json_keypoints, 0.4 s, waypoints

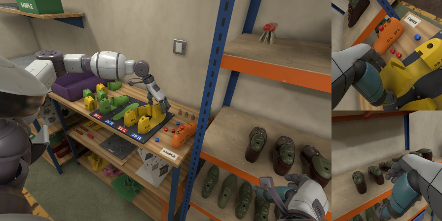R 689 -282 1081, 39 58 -72, 90 -38 19, 79, tips 21 8 153, 30 108 155, 6 108 154. L 707 399 946, 14 20 -97, -40 91 13, 68, tips 22 -14 153, 30 -105 155, 5 -101 154. Base. Camera 268 -335 1514, 47 68 -57, 84 -54 4
{"right": {"points": [642.1, -351.1, 1167.4, 644.4, -263.0, 1071.9, 734.4, -300.8, 1091.1], "thumb": [21.5, 8.2, 153.1], "index": [29.8, 107.8, 154.7], "middle": [6.0, 108.3, 154.4]}, "left": {"points": [689.5, 374.7, 1062.2, 688.8, 439.4, 951.9, 724.4, 359.3, 940.2], "thumb": [21.7, -14.2, 153.5], "index": [29.5, -105.3, 154.5], "middle": [5.4, -100.9, 154.2]}, "base": [0.0, 0.0, 0.000]}

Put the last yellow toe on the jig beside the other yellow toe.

{"right": {"points": [641.7, -350.4, 1167.8, 644.0, -262.3, 1072.4, 734.1, -300.1, 1091.6], "thumb": [21.8, 8.0, 153.1], "index": [29.8, 108.0, 154.8], "middle": [6.0, 108.4, 154.4]}, "left": {"points": [689.0, 371.6, 1041.3, 691.7, 428.9, 929.6, 721.3, 361.9, 920.4], "thumb": [26.6, -70.2, 136.3], "index": [29.0, -66.2, 146.6], "middle": [6.4, -80.0, 149.3]}, "base": [0.2, 0.0, 0.000]}
